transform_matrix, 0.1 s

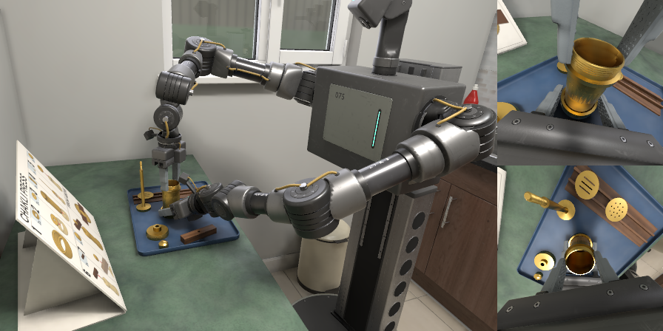R 550 -292 109, 1 0 -100, -79 -62 0, 51. L 549 -290 23, 32 -82 -47, -93 -36 0, 63. Camera 867 647 577, -49 -78 -38, -86 51 5
right matrix: 0.617 -0.787 0.007 0.550 -0.787 -0.617 -0.002 -0.292 0.005 -0.004 -1.000 0.109; gripper: 0.051
left matrix: 0.168 -0.932 0.321 0.549 -0.435 -0.362 -0.824 -0.290 0.884 -0.002 -0.467 0.023; gripper: 0.063

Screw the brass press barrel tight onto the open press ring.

right matrix: 0.079 -0.997 -0.002 0.550 -0.997 -0.079 0.001 -0.291 -0.001 0.002 -1.000 0.107; gripper: 0.041
left matrix: 0.164 -0.932 0.324 0.549 -0.432 -0.363 -0.826 -0.290 0.887 -0.004 -0.462 0.025; gripper: 0.053
